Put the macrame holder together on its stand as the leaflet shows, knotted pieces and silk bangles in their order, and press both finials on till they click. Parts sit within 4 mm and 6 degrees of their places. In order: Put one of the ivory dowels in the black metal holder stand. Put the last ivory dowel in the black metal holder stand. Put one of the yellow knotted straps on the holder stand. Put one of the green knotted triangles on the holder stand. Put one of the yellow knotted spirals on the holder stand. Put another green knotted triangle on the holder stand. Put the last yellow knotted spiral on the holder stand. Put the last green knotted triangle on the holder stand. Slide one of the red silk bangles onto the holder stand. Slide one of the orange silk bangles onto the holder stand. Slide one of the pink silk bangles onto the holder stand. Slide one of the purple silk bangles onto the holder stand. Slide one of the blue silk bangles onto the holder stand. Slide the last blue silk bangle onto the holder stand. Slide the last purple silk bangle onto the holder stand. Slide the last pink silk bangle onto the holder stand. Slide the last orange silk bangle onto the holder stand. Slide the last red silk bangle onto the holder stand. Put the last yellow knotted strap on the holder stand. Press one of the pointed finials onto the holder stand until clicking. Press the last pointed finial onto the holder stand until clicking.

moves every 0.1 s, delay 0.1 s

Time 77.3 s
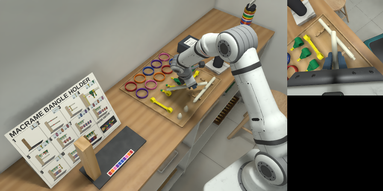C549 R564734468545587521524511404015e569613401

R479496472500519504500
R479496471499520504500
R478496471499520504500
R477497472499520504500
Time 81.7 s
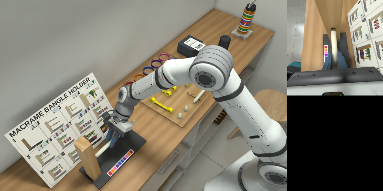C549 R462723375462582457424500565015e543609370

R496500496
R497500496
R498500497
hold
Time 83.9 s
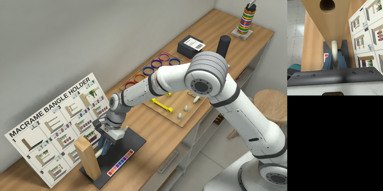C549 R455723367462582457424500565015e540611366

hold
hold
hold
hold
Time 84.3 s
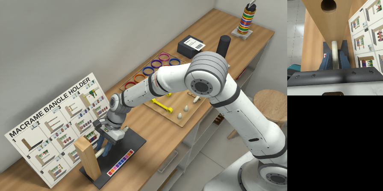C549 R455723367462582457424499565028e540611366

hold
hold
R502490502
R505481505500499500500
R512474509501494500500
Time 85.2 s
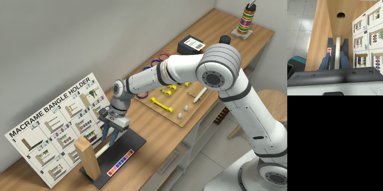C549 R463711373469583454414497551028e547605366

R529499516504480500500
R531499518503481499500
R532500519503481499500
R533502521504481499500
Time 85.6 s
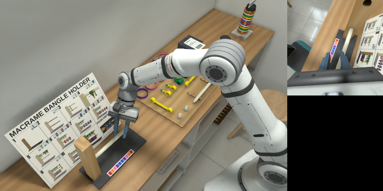C549 R476710380483586451403495525028e550604370

R533503521504480499505
R534504522503480499500
R534505522503480498500
R534506524503481498497
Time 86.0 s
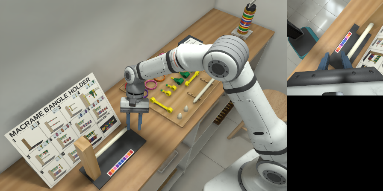C549 R490712389497588453400495496033e552604373

R534506524503481498500
R535507525503480498500
R534507525503480498500
R534507526503480498500
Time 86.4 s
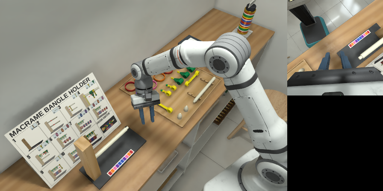C549 R503714398510590457404497472030e555604377

R534507527503481498500
R534507528503481498500
R533508528503480498500
R533508528502480497500
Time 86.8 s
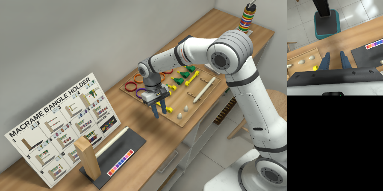C549 R519717411525591466418501443030e557605381

R533508528502481497500
R532508529502481497500
R532507529502480497500
R531507529502480497500
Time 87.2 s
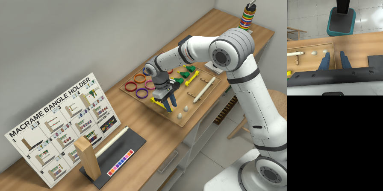C549 R533721422536590477437506422030e559606385

R531508530502480498500
R531508530501480497500
R530507530501480497500
R529507530501481497500
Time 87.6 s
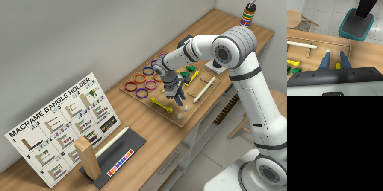C549 R546724435545589490463509408030e562607389

R529507530501481497500
R529507530501480497500
R527507530501480497500
R527507529501480497500
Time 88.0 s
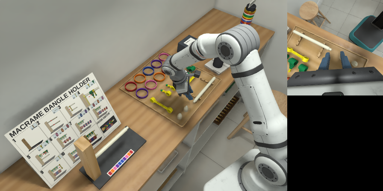C549 R557727446549587502487510401030e566608393

R526507529501481497500
R525507529500481497500
R525507529500480497500
R524507528500480497500
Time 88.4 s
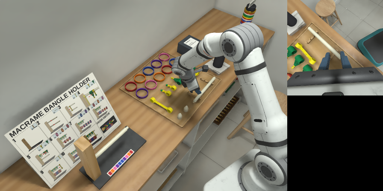C549 R570730460549585518519510402030e570609397

R523507527500481497500
R521507526499481497500
R520507525499480497500
R519507523499480497500
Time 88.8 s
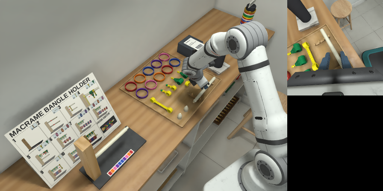C549 R579733471546583530546507411030e575610401

R517508521499481497500
R515509519499481497500
R513508517499482497500
R509506512499486498500
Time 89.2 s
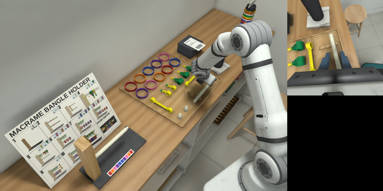C549 R586737480540582541569503428030e581612405

R506505508499490499500
hold
hold
R500499500500500500500
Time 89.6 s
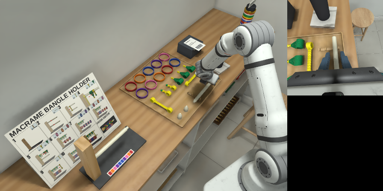C549 R589739483536582544577501437030e584613407

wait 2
R500508500
R500516501500499499500
R500522501
R500522501
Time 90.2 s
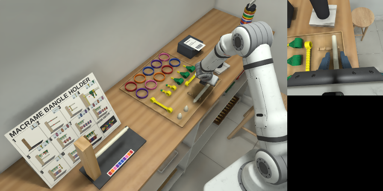C549 R589742483536582545578500437030e583615409

R500516500
R500509500
hold
hold
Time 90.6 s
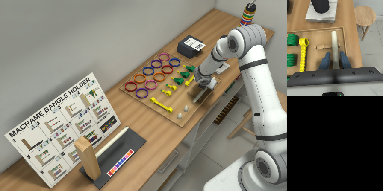C549 R589749483536582545578500437030e582620413

hold
R501500499500500500470
hold
hold
hold
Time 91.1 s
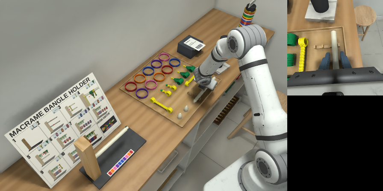C549 R589749483536582545578500437029e582620413

hold
hold
R500497500
R500493500
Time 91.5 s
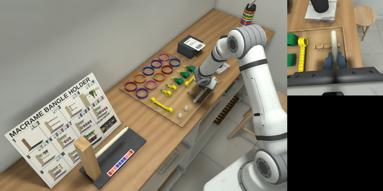C549 R589749483536582545578500437015e582620413

R500488500
R500483500
R500482500
R500485500
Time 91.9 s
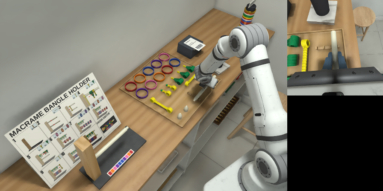C549 R589745483536582545578500437015e583617411

R500490500
hold
hold
hold
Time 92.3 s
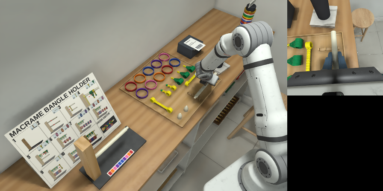C549 R589740483536582545578500437015e583614408

R497497497500503501500
R494495494501507501500
R490491489502513501500
R486489484502517502500
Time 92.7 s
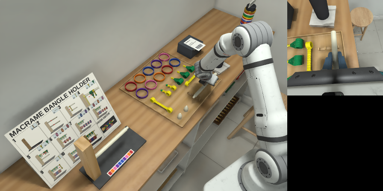C549 R588739482537582543575501434015e582614407

R483488480502519502500
R482489478502520502500
R481490478502520502500
R480490477501520503500
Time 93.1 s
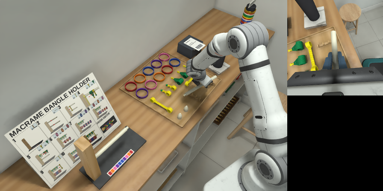C549 R581735474546582535555505417015e577612403

R479490476501520503500
R478490476501520503500
R478491476501520502500
R477491475501520502500
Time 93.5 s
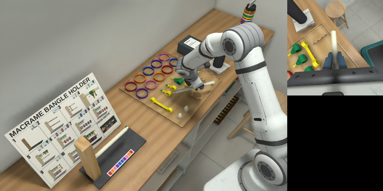C549 R572731464551583523528509405015e571610399

R476491475501520503500
R476491474500520503500
R475491474500520503500
R474491474500520503500
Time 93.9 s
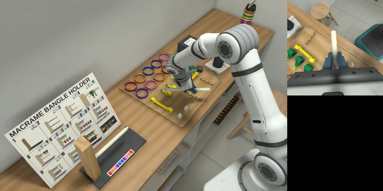C549 R562727454553585509499511401015e567609395

R474490474500520502500
R474490474500520502500
R474491474500520503500
R473491475500520503500
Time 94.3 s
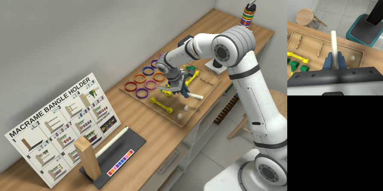C549 R551723443550586495470511405015e563609392

R473491475499520503500
R472491474499520503500
R472491474499520502500
R471490475499520502500
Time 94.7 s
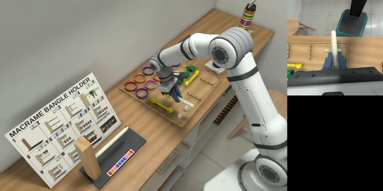C549 R540720434544588482447509416015e561608389

R471490475499520502500
R471490475499520503500
R470490475499520503500
R469490476498520502500
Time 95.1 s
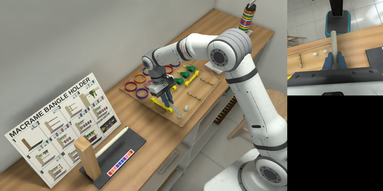C549 R526715421533589469423507437015e559607386

R469490476498520502500
R470489476498520502500
R470489477499520502500
R469489477498520502500
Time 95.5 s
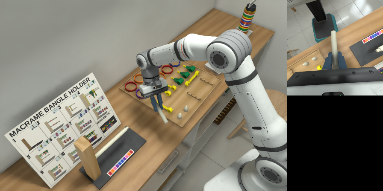C549 R515712413522589460409504459015e557606383

R468490477498520502500
R468489477498520502500
R468489477498520502500
R469489478497520502500
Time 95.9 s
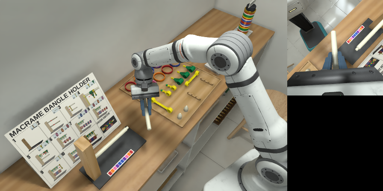C549 R500707402505588453400501490015e556604379

R468489478497520502500
R468489478498520501500
R468489478498520501500
R469490478497520502500
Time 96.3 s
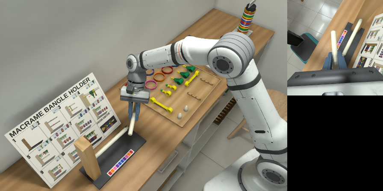C549 R486702392490586451402499519015e556602374

R469490479497520502500
R469490479497519501500
R470491479497519501500
R472492479497519502500
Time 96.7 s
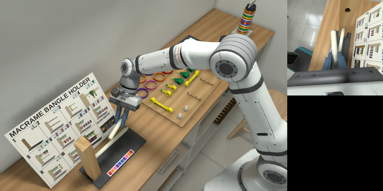C549 R473698384474584452411499546015e555600369

R478494483498515502500
R485495489498510501500
R492498495499505500500
R498499499
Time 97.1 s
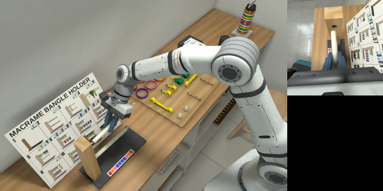C549 R463695376463582456424500564015e555599364

hold
hold
R498500497
R496500494500499501500
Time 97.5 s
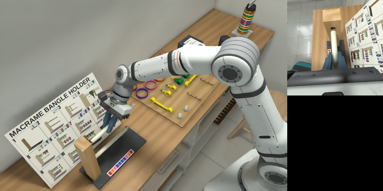C549 R463695376462582457425500566015e555598364

R495500494
R496499495
R496499496
R496499496
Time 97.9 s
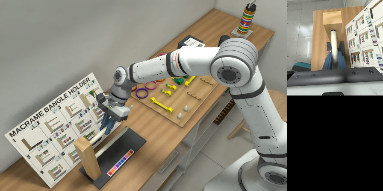C549 R461695374462582456424499565015e554599363

hold
hold
R500499499
hold
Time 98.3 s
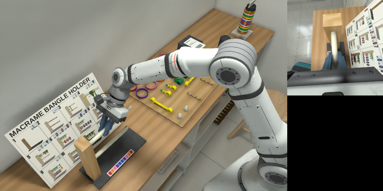C549 R460695373462582457424499565015e553599363

R500499499
R496499495
R492499490
R489499487
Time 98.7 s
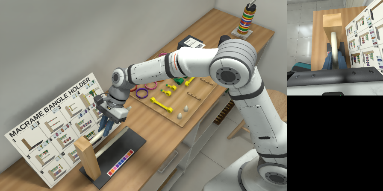C549 R459695372462582457424499565015e553599363

R490499487
R494498492
R497498496
R499498498
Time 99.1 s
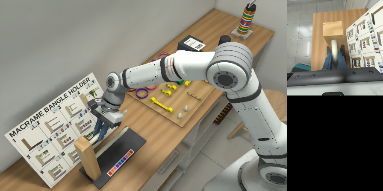C549 R455695368462582457424499565015e551600361

hold
hold
hold
R499498498
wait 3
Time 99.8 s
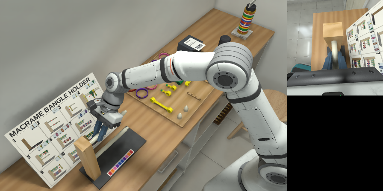C549 R455695367462582457424499565015e551600360

R500499499499500500514
hold
hold
hold
hold
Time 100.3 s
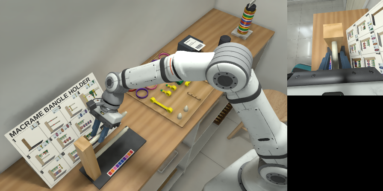C549 R455695367462582456424500565029e551600361

hold
hold
R502491502
R505482506
R513472516501500500500
